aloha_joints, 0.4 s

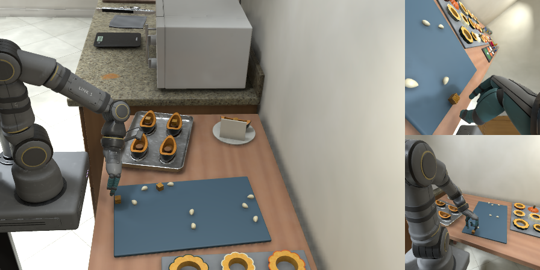R joints -22 -12 -11 142 -40 71 114, 278 -64 921, -20 -2 -98, 8 -100 0, 16, tips 13 19 104, 13 60 106, 5 36 62. Torso joints 502. Base. Camera 412 -975 1746, 10 81 -58, 99 -9 5
[-0.379, -0.202, -0.189, 2.486, -0.700, 1.235, 1.994, 0.20, 0.013, 0.019, 0.104, 0.013, 0.060, 0.106, 0.005, 0.036, 0.062, 0.502, 0.000, 0.000, 0.000]

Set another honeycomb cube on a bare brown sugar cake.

[-0.360, -0.079, -0.209, 2.449, -0.705, 1.159, 2.038, 0.20, 0.013, 0.018, 0.104, 0.013, 0.060, 0.106, 0.005, 0.037, 0.061, 0.502, 0.000, 0.000, 0.000]
